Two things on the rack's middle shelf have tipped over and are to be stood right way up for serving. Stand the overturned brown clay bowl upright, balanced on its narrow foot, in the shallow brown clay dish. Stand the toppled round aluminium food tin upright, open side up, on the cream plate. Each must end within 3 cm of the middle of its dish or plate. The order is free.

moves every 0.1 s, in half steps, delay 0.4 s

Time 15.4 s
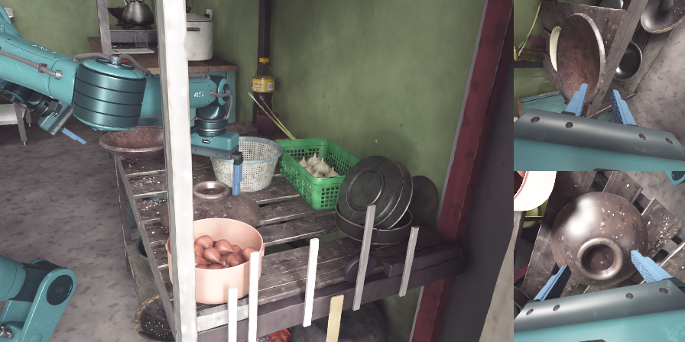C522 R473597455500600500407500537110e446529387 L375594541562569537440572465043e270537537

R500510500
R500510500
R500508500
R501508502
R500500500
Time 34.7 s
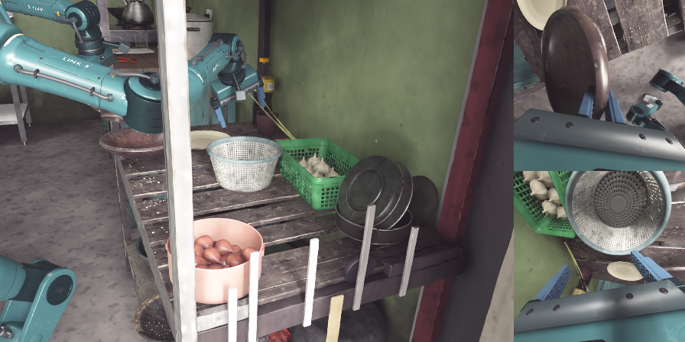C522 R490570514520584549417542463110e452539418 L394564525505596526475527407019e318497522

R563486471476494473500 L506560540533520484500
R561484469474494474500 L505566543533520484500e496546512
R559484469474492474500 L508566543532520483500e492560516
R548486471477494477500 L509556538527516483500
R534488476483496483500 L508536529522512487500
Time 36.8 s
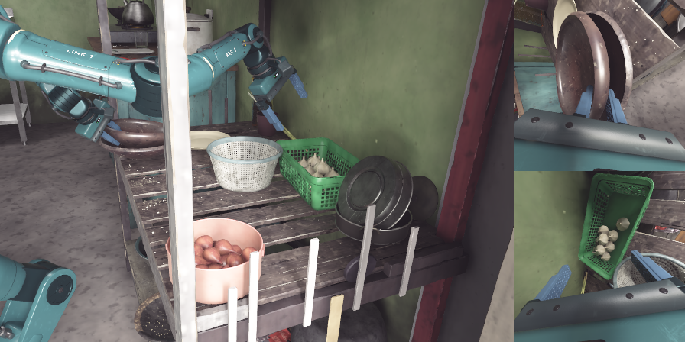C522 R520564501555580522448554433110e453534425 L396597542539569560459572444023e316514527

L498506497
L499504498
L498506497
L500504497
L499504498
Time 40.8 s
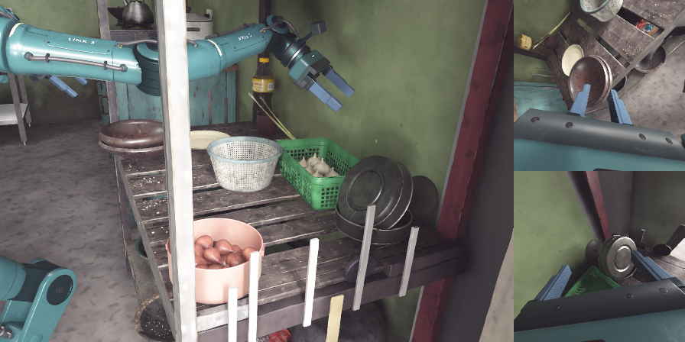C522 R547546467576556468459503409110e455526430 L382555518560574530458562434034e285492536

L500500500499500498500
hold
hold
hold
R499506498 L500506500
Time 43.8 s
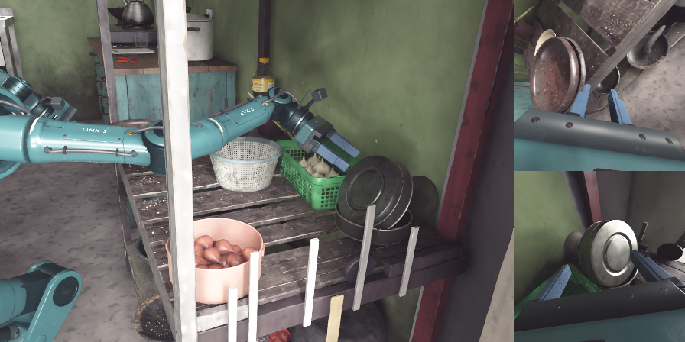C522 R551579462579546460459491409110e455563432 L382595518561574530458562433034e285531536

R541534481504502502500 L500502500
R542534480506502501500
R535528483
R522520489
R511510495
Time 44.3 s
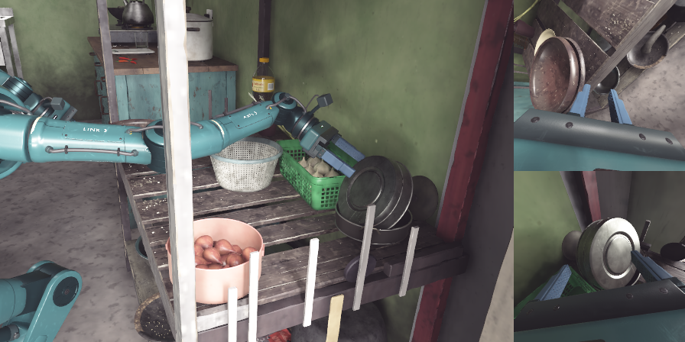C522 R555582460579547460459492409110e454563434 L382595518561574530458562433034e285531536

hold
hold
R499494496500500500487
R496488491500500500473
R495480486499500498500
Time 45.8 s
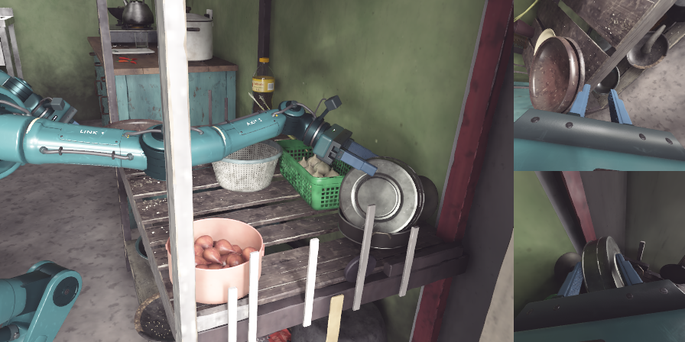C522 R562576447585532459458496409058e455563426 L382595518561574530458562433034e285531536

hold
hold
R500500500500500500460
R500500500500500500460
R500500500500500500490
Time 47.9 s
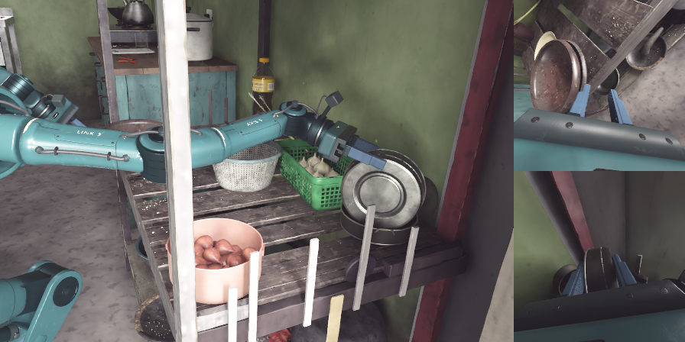C522 R564570443587526459458497409047e455562420 L383593518562574528457561433034e284531536

R463448531510478503500 L513478501493504497500
R454484564515470504500 L513478501495506496500
R450504579516468506500 L513476501495506496500
R445508585517466507500 L512476504495504496500
R442510585519466509500 L512476504495504496500e498492497
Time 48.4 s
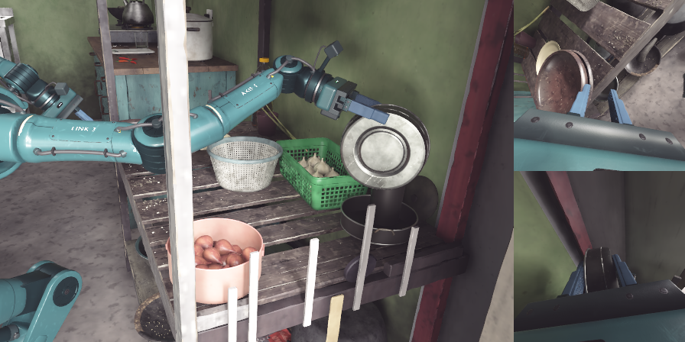C522 R558544442589528465464499407047e455556414 L387586519565573520456558431034e282530535

R436508586520466508500 L512476504493506497500e496492498
R432506587519466506500 L511476502493506497500
R428508585519466506500 L511476502495504496500
R423508586517466507500 L511476502495504496500
R419506584517466507500 L512476504493506497500
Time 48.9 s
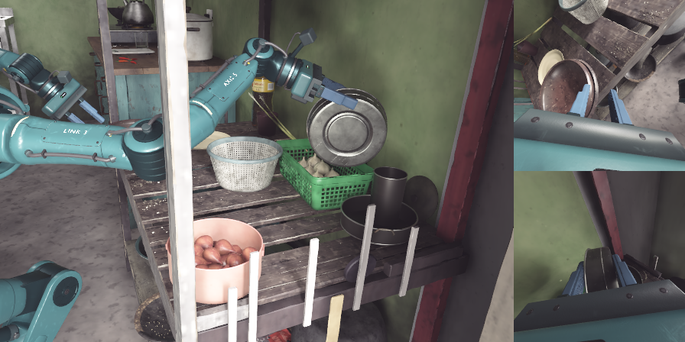C522 R544545462593537498492513401047e454556406 L390580520568572513454556431034e281528535

R414504583517466507500 L511476502493506497500
R411502579520466508500 L511476502495504496500
R406502578520466508500 L511476502495504496500
R405502574517466507500 L511478502495506496500
R403502571516468506500 L508478501493506497500
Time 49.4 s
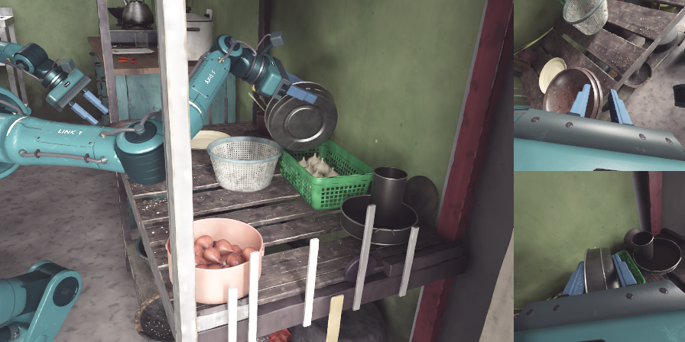C522 R526547482587540529519528406047e453555402 L393574521570571507453553430034e281529535

R401500567517468507500 L508476501493504497500
R397498562517468507500 L510474503495504496500
R395498559517466507500 L511476502495504496500
R393498556517468507500 L510476503495504496500
R391498554517468507500 L508476501493506497500
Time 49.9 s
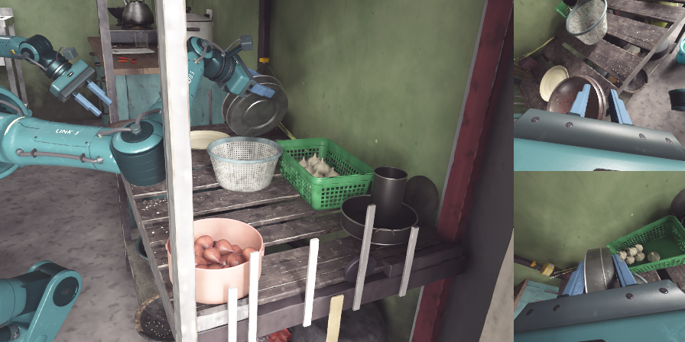C522 R501547502571538560543544421047e453555400 L396568521572569499451551429034e282530536

R389498551516468506500 L508476501493506497500
R390498545516468506500e504504512 L510476500495504496500
R388496539519468506500e504502512 L510474503496504498500
R389498537517470507500e507504517 L508474504496504498500
R409498527513476505500 L507482503496504498500
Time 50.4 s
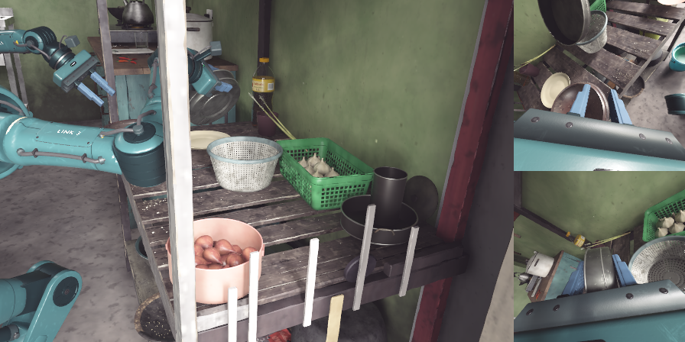C522 R473547517547530583559559445047e453556401 L398561522574567493449549429034e283532536

R435496519510482503500 L506486501496504498500
R465500510
R489500505503496500500
hold
hold
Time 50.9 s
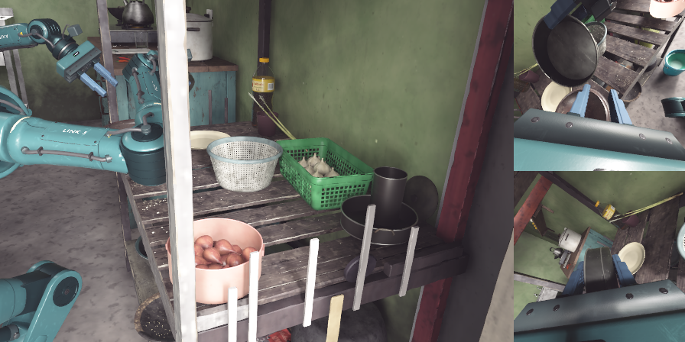C522 R443546528520518596567569473047e454557406 L401555522575564486447547429034e285533536

R502500499 L500498500
hold
L509504496
L523516491502498499500
L540526487
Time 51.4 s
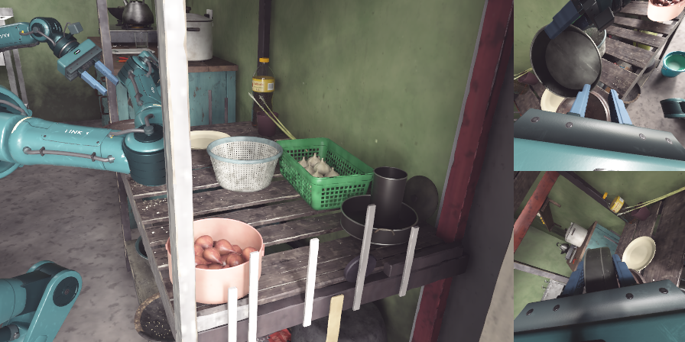C522 R440546529517517597568570476047e454558407 L401555522575564486447546429034e285533536

L550534487
L552538488499500498497
L551538489
L540534491
L533526494
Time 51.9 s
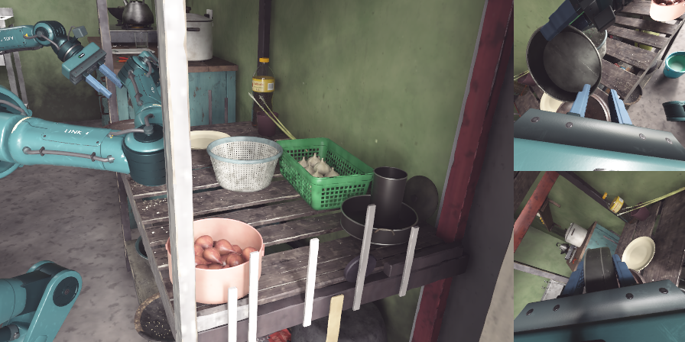C522 R440546529517517597568570476047e454558407 L405557521576564487448547429034e289534535

L520516498
hold
L500502500
L500500500500500500469
L500500500
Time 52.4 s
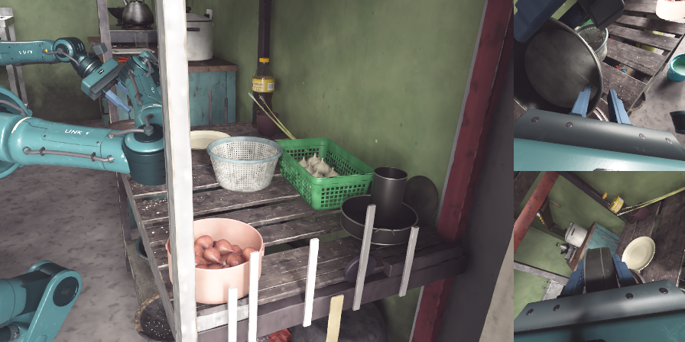C522 R440546529517517597568570476047e454558407 L418567518576563486448547429031e301539533

hold
hold
hold
hold
hold
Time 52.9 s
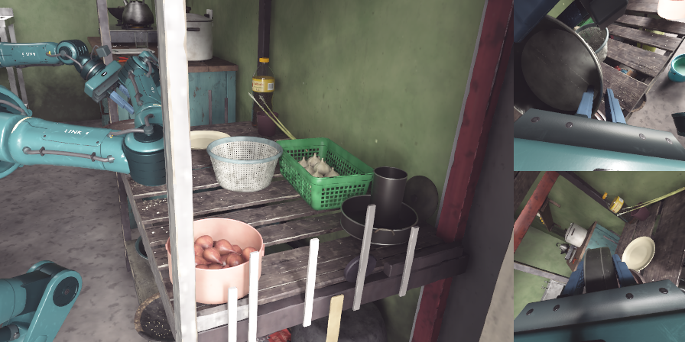C522 R440546529517517597568570476047e454558407 L419567518576563486448547429016e302539533

hold
R503498500500500500523
hold
L500498500502500499500
L500498500
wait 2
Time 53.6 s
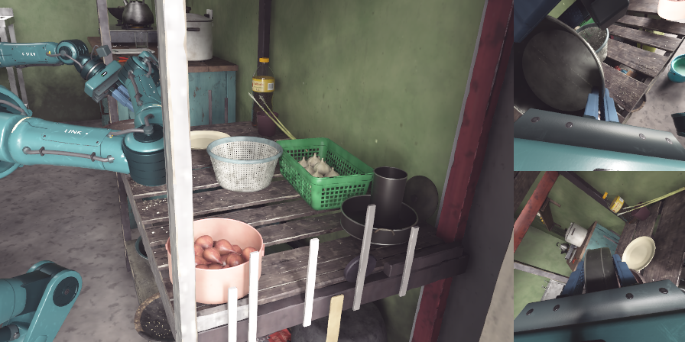C522 R440546529517517597568569477053e454558407 L418567518576564486448547428006e302539533

R504494495
R516478484
R528462470497500500500 L497502500502502503500
R537452462494498499500 L493506497507508507500
R532460463486496498500 L489508495511516512500
R519482472477494494500 L485512496514520517500
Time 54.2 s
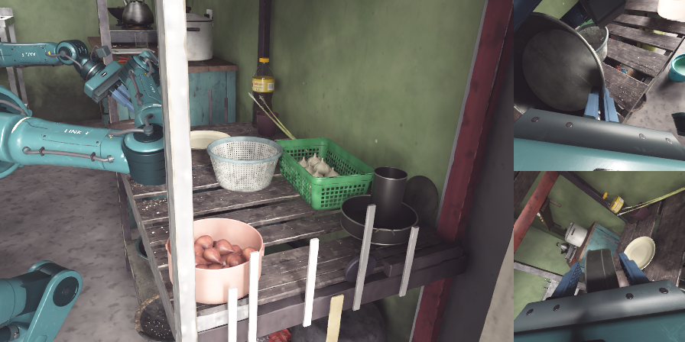C522 R441546528516517597568569476070e454557405 L418567518576564486448547429006e302539533

R505500479468490493495 L482516498518522519500
R500508483467488491500 L481514501519524521500
R497510485467488491490 L480512502518524519500
R495512486467490491500 L479510505518524519500
R492516486467490491495 L477510509518524522500
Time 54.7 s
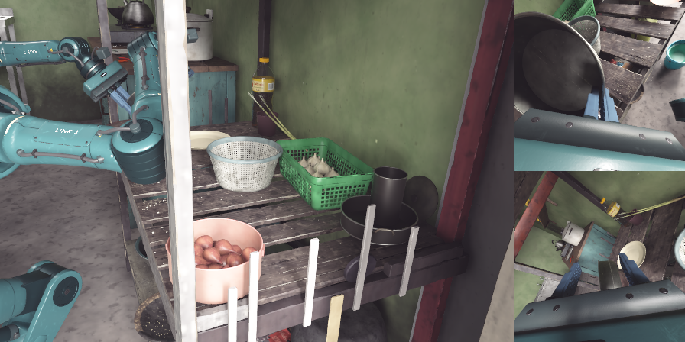C522 R448537520514529595571564470070e453554402 L416570517567573484435547440006e304538531

R488522486467490491500 L478508511518524522500
R482526488465490493494 L478506513518522519500
R479532491465490493500 L474504516518522519500
R477536492467490491494 L474502518518524519500
R477536492467490491500 L475500520518524519500
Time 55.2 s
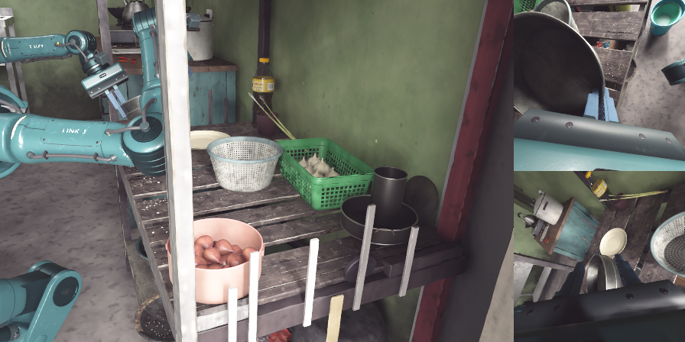C522 R447541516508556583579547460055e455554411 L410573519548586484416540464006e309535528

R474536491465490493494 L477498523519522521500
R474536491465490493500e497488541 L478498525519522521500
R477532492470492492497e498488536 L480496524515520518500e515484480
R483522493478494493500 L484494519512516514500
R489514495485496496500 L489494512509510509500
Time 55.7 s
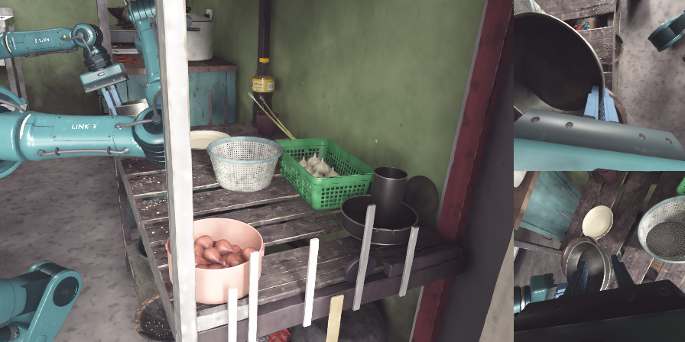C522 R442548513507576565585530456043e456553421 L404574523530595490405529487006e313533525

R496508498
hold
hold
R499522508502498499500
R498548518502498496497
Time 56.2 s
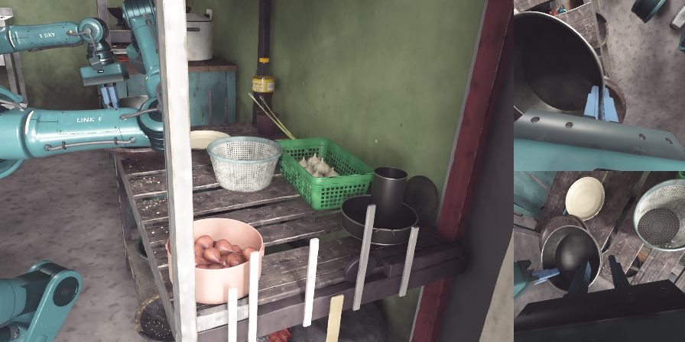C522 R437555511508588546589514457034e455551430 L399573528515599499401515506006e317529521

R502566528
R504568534
R506556530
R505540521
R502520510
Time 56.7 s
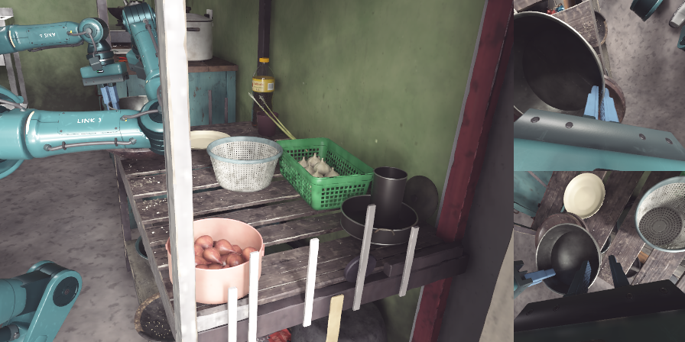C522 R436560513509588546590513458032e455553429 L399573528514599499401514506006e317529521

hold
hold
R500498500500500500469
hold
hold
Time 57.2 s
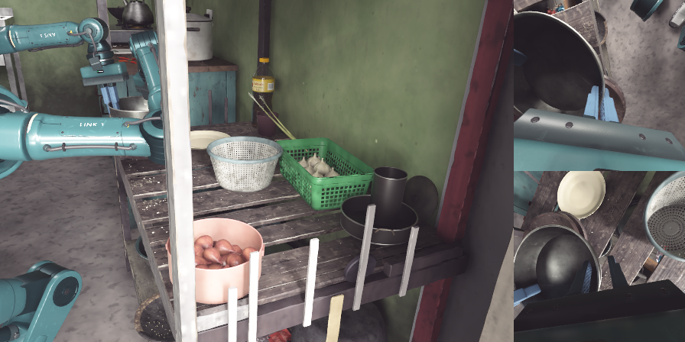C522 R437573519509588546590512458031e455557430 L399573528514599499401514506006e317529521

hold
hold
hold
hold
hold
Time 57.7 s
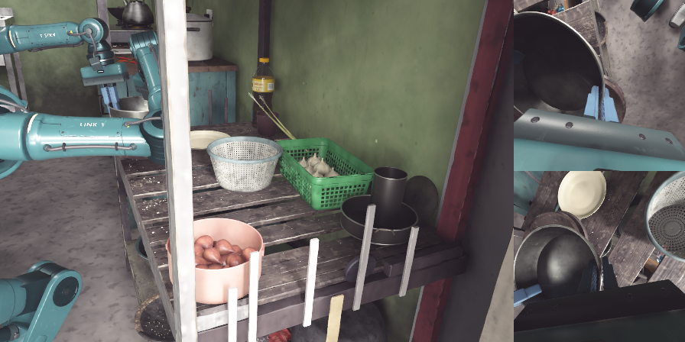C522 R437573519509588546590512458008e455557430 L400573528515599499401515506006e317529520

L500500500
hold
hold
hold
L500500500
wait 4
L498500501500500500520
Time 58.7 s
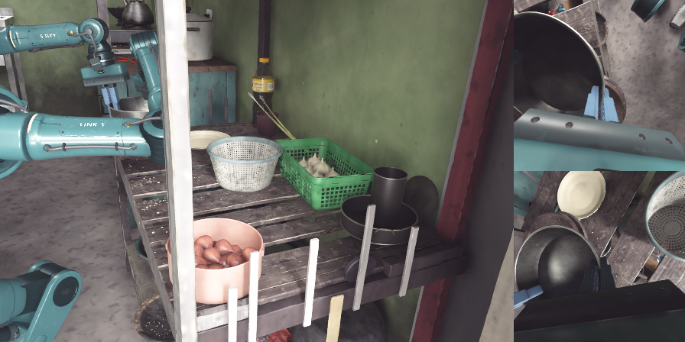C522 R437573519510588546590513457007e455557430 L400573527515599499401515505006e317529520

hold
hold
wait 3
L498486501
L492462503500502500500
L478444501500502500506
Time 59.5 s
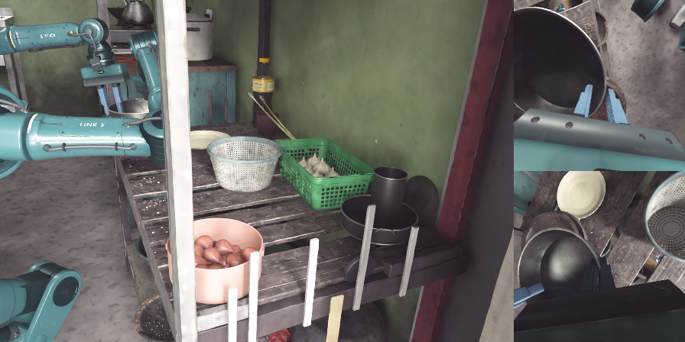C522 R437573519510588546590512458006e455557430 L400573527515599499401515505026e317529520

L458438493
R510502510500504500500 L437454483500500500508
R528504529501512502500 L418480477
R548510552501522502500 L408500474500500500503
R564512567501528502500 L403506470
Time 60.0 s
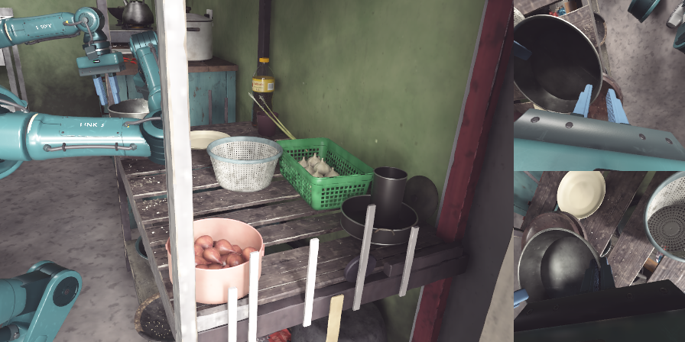C522 R437573519510588546590512458006e455557430 L397565528515599499401515506031e316526520

R571514577501532502500 L414506472
R569518584501534502500 L435506480
R558524589500536503500 L459504487
R547528594500538503500 L481502494
R535532595501538502500 L496502498498500501503
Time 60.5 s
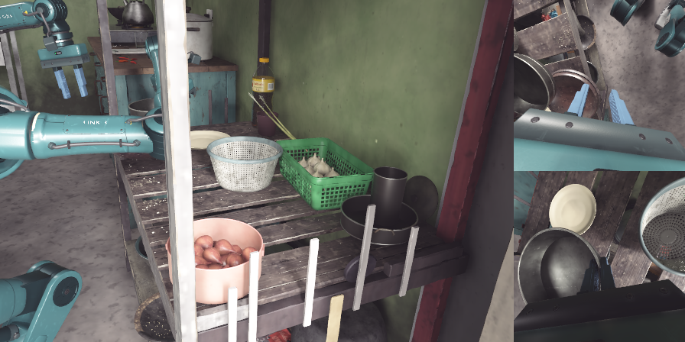C522 R449575531516588544582513444006e454558438 L374561521515599500401515506038e294521529

R527536598501538502500
R520544591501534502500
R515554577501530502500
R512558555502522499500 L500500500
R507550531502512499500
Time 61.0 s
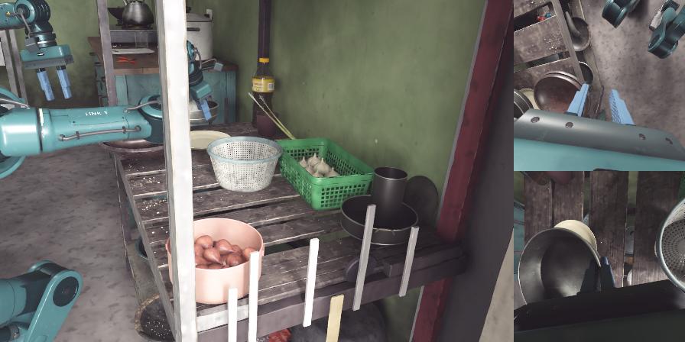C522 R461583555528589536558514420006e444558461 L367562519515599499401515506041e285521531

R504534512
R502516503
hold
R500498500
hold
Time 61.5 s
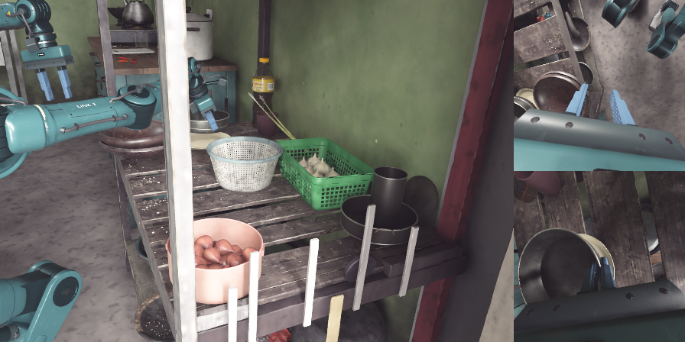C522 R465595569534589529541514410006e427557481 L367562519515599499401515506041e285521531

R500502500
R501506502
R501510502503500500500
R500510503504500502500
R501510502
R501510502503500500500
R501512502503500500500
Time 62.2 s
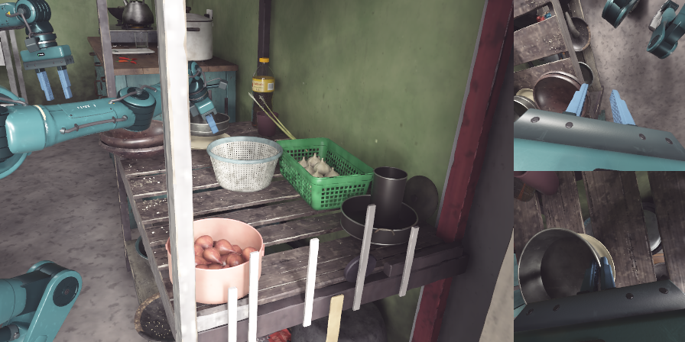C522 R465597570534589530541514410006e426558481 L367562519515599499401515506041e285521531

R503512500504500502500
R500510500504500502500
R500508500
R498508501
R500510500
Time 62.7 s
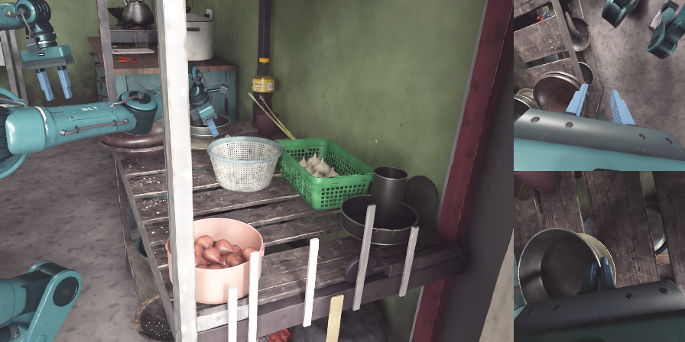C522 R465600570534589532541517410006e427560480 L367562519515599499401515506041e285521531

R500510500
R500510500
R500510500
R500508500
R501508502
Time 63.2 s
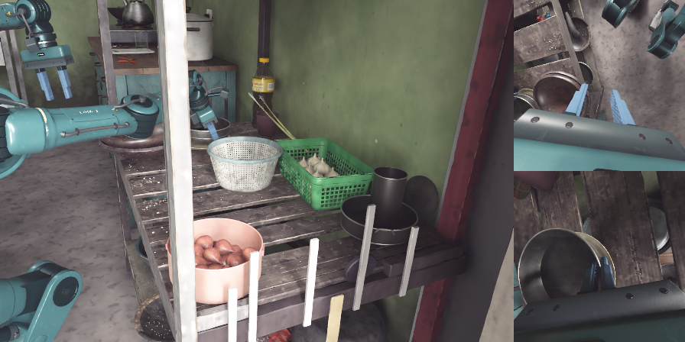C522 R465603570533588533541518411006e428562479 L367562519515599499401515506041e285521531

R501508502
R500508500
R500506500
R500506500
R500508500
